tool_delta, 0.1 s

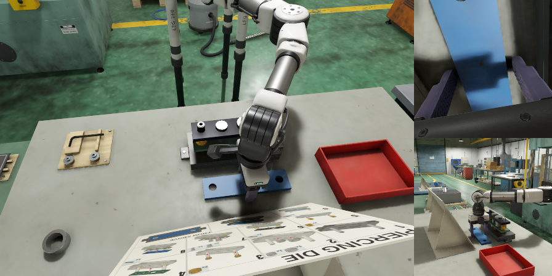R 98 555 289, 1 100 0, -13 0 99, 71. Base. Camera 568, 0 78 62, 100 1 0

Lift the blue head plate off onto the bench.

R500500500500500500503 B500500500
